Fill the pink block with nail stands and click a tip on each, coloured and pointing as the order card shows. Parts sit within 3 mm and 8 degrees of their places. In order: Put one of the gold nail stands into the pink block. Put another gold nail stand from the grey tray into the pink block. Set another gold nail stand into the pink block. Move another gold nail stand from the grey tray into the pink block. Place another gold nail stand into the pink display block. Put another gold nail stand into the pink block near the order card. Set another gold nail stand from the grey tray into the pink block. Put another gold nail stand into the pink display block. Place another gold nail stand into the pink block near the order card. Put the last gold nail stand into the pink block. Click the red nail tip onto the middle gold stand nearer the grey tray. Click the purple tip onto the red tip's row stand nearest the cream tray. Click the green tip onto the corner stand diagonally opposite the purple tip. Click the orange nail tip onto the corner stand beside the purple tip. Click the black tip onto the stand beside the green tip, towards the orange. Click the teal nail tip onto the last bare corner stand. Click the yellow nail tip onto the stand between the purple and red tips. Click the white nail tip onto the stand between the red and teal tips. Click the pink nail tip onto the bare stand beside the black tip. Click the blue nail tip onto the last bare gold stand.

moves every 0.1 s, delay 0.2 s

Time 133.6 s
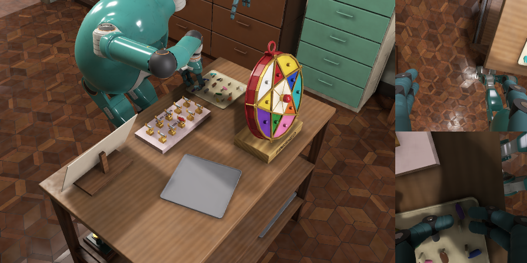C543 R499765607500600500434500575019t500482630i512517630m488518631e473690539 L552718694501600500450501413126t500575645i512426647m488426647e520679759

R500503499500488500500
R500505499500491500500
R500508500
R500508500
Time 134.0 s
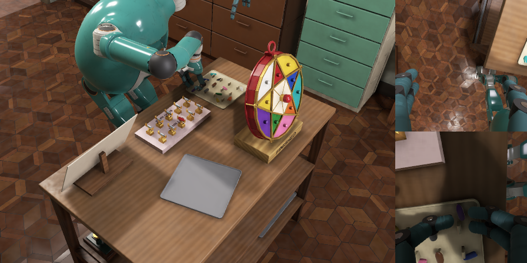C543 R499767607500600500426500567019t500482630i512517630m488518631e473691539 L552718694501600500450501413126t500575645i512426647m488426647e520679759

R500507500
R500505500
R500503500
hold
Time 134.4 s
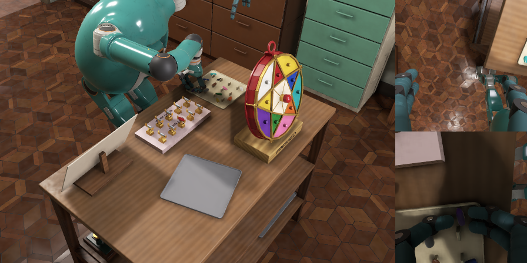C543 R499770607500600500426500567019t500482630i512517630m488517630e474693539 L552718695501600500450501413126t500575645i512426647m488426647e520679759

hold
Rt500506500i500496500m500495500
hold
Rt500506499i500496500m500495500
Rt500504500i500496501m500495500
Rt500503500i500496501m500495500
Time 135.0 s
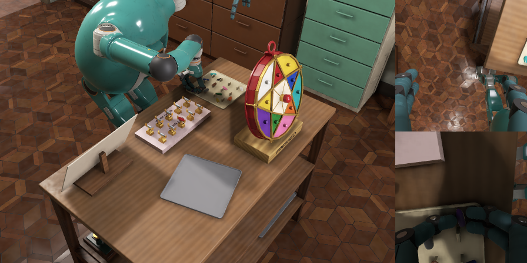C543 R499770607500600500426500567008t500488629i512513630m488513630e474693539 L552718695501600500450501413126t500575645i512426647m488426647e520679759

Rt500503500i500496500m500495500
Rt500499500i500499500m500499500
Rt500501498i500499499m500498499
Rt500503497i500498498m500497498
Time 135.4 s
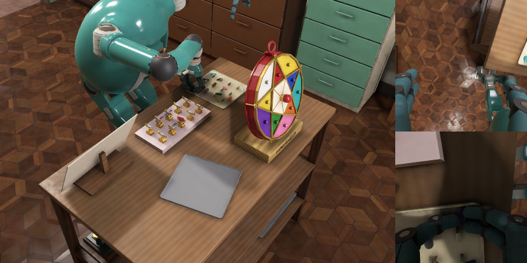C543 R499770607500600500426500567005t500488630i512511631m488510631e474693539 L552718695501600500450501413126t500575645i512426647m488426647e520679759

Rm500498498
R500501500i500498499m500497498
hold
hold
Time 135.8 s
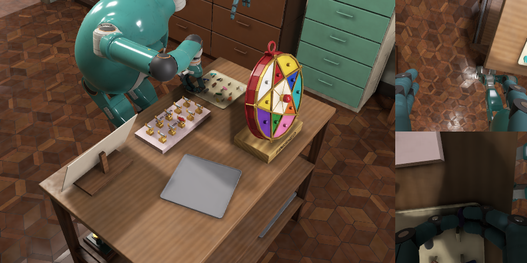C543 R499770607500600500426500567005t500488629i512511630m488510631e474693539 L552718695501600500450501413126t500575645i512426647m488426647e520679759

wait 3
R500498500
R500496500
R501492499500496500500t500502499
R501489496500491500500
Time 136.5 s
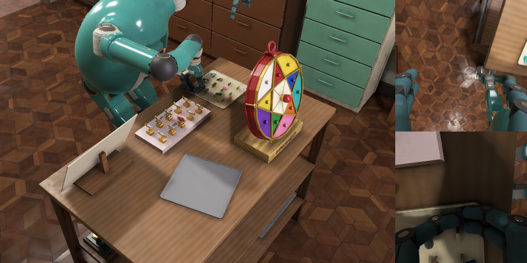C543 R499769607500600500425500566005t500488629i512511630m488510631e474693539 L552718694501600500450501413126t500575645i512426647m488426647e520679759

R501485490500485500500
R502481484499478500500i500499500
R504478476499471500500
R505477469500467500500
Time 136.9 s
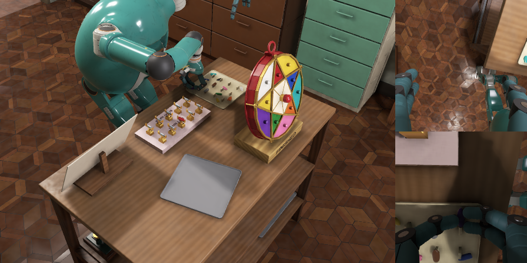C543 R499763603500600499413500548005t500488629i512511630m488510631e470689536 L552718694501600500450500413126t500575645i512426647m488426647e520679759

R505479465500465500500t500503499i500498499
R505482463500463500500e472493483
R505484463500463500500t500503498e473495485
R505486463499463500500e475496487
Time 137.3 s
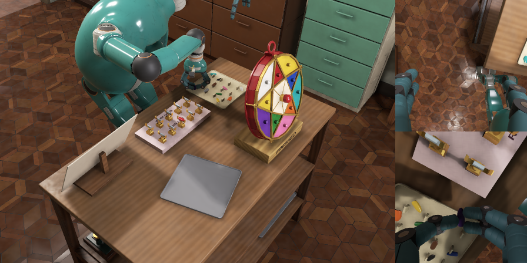C543 R502753588500600500400500498005t500488630i512510631m488510631e458686528 L552718694501600500450500413126t500575645i512426647m488426647e520679759

R505491464499463500500
R505495466499464500500
R504501472499468500500
R504506479500473500500
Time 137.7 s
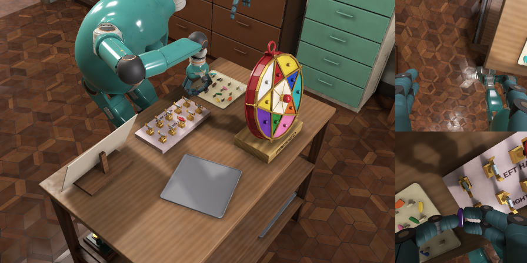C543 R504749571500600500419500441005t500488630i512510631m488510631e447686523 L552718694501600500450500413126t500575645i512426647m488426647e520679759

R502509487500480500500
R501510494499487500500
R501506498499494500500t500502499
R500503500
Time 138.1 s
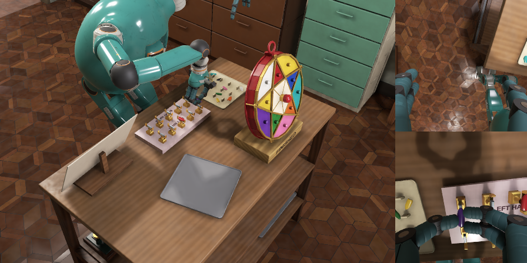C543 R504753566500600500437500422005t500488630i512510631m488510631e444689521 L552718694501600500450501413126t500575645i512426647m488426647e520679759

hold
hold
R500503501500498500500
R501506501500496500500
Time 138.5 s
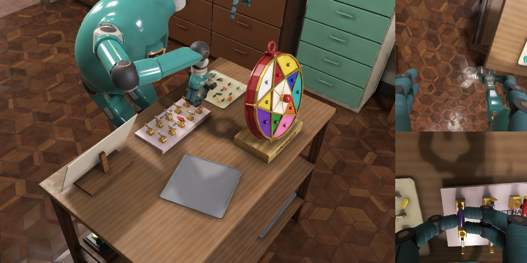C543 R504753566500600500438500422005t500488630i512510630m488510631e445689521 L552718694501600500450501413126t500575645i512426647m488426647e520679759

R501507501500497500500
R500506500
R500506500
R500505500
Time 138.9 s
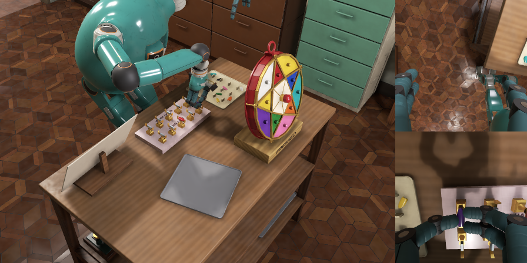C543 R505756566500600500440500420005t500488630i512510630m488510631e445691521 L552718694501600500450501413126t500575645i512426647m488426647e520679759

hold
Ri500499500m500498499
hold
Rt500503498
Rt500502499
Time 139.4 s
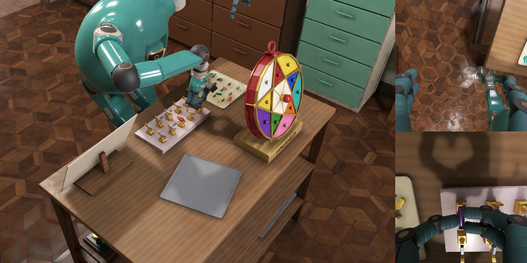C543 R505757566500600500440500420005t500488630i512510630m488510631e445691521 L552718695501600500450501413126t500575645i512426647m488426647e520679759

Rt500501500m500499500
R500500500t500499500i500501500m500501500
Rt500497500i500502500m500502500
Rt500496500i500504500m500504500
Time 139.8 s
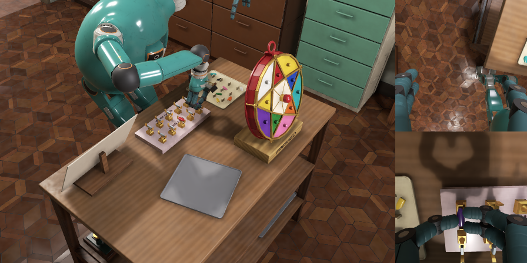C543 R505757566500600500440500420005t500488630i512510630m488511631e445691521 L552718694501600500450501413126t500575645i512426647m488426647e520679759

R500500500t500496500i500504500m500504500
hold
Ri500502500m500502500
hold
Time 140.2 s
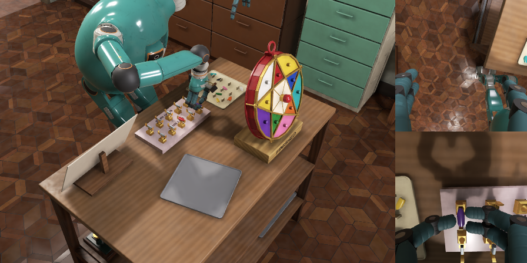C543 R505757566500600500440500420014t500484630i512514630m488515631e445691521 L552718694501600500450501413126t500575645i512426647m488426647e520679759

R500499500
R500498500
R500495500
R500494500
R500496500
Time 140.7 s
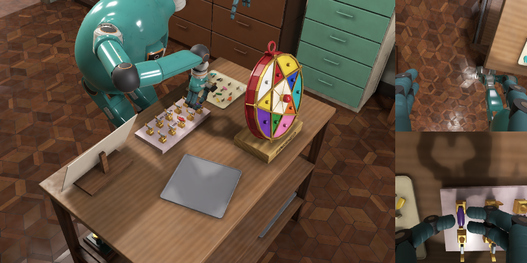C543 R504755566500600500440500420015t500483630i512515630m488515631e445691521 L552718694501600500450501413126t500575645i512426647m488426647e520679759

hold
hold
R501499499t500505500i500496500m500496500
R501497499t500506500i500495500m500495500
R501498499i500495500m500495500
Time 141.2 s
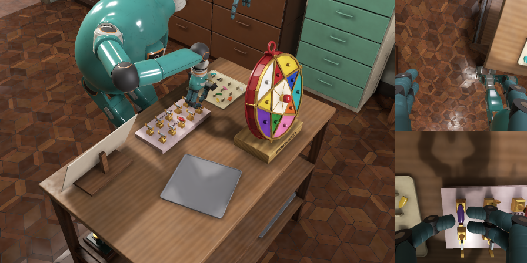C543 R505755566500600500440500420013t500484630i512514630m488515631e445690521 L552718694501600500450501413126t500575645i512426647m488426647e520679759

Rt500504500i500495500m500495500
R500501500t500503500i500495500m500495500
R500502500t500503500i500495500m500495500
R500505500t500504500i500496500m500496500
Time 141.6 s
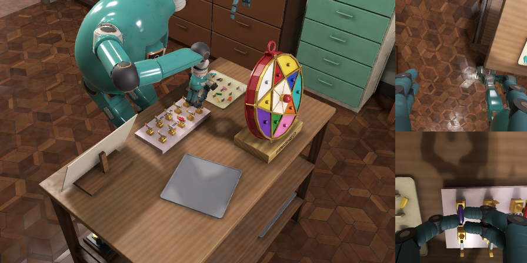C543 R505754566500600500440500420001t500490630i512508631m488508631e445690521 L552718694501600500450501413126t500575645i512426647m488426647e520679759

R500507500t500501499i500499499m500499499
R500508500t500503498i500498499m500497499e501501500
R500508500t500504497i500496498m500496498e501500500
R500510500
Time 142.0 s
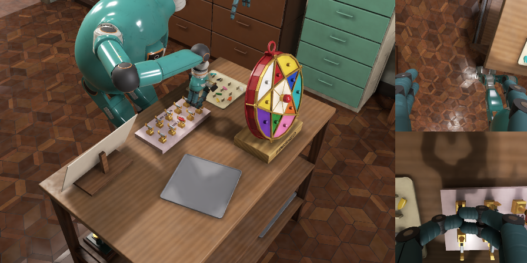C543 R505756566500600500440500420000t500493629i512505630m488505630e445691521 L552718694501600500450500413126t500575645i512426647m488426647e520679759

R500512500
hold
hold
R499498500
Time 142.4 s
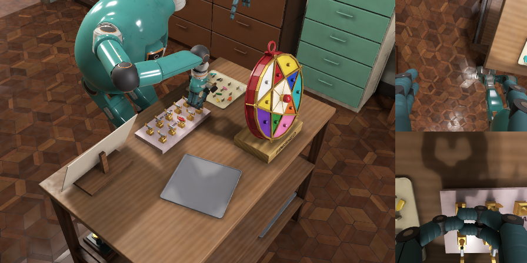C543 R505757566501600499440500420000t500495626i512503628m488503628e445691521 L551718695501600500450501413126t500575645i512426647m488426647e520679759

R499486501t500495504i500506505m500506505
R501480503500505501500t500479509i500522509m500522509
R503481506499511501500t500471510i500533509m500532509
R505486512498515502500t500473506i500528505m500528505
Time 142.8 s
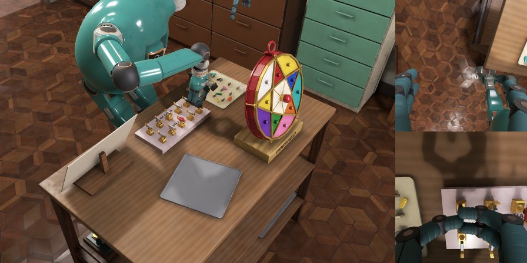C543 R505752566500600500438500422004t500488631i512510633m488510633e445689521 L552718694501600500450501413126t500575645i512426647m488426647e520679759

R508490517498518502500
R510495523498521502500t500492500i500507500
R512498527498524503500m500503500e529494518
R513501529499526503500e530493521
